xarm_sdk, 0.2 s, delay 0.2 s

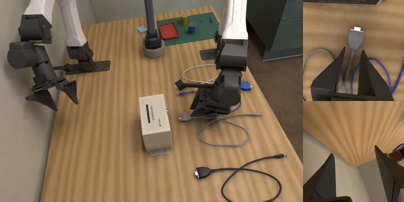R 367 -303 111, 60 22 -77, -8 97 22, 75. L 396 116 47, 2 -35 -94, -99 9 -5, 30. Camera 906 24 709, -65 -5 -76, 4 99 -10
right.set_servo_cartesian([367.5, -303.4, 110.8, 164.0, 36.9, 174.7])
right.set_gripper_position(850)
left.set_servo_cartesian([396.0, 115.7, 47.1, -176.9, -20.4, -96.2])
left.set_gripper_position(337)

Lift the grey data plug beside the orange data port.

left.set_servo_cartesian([395.0, 119.1, 44.7, -177.6, -18.9, -95.7])
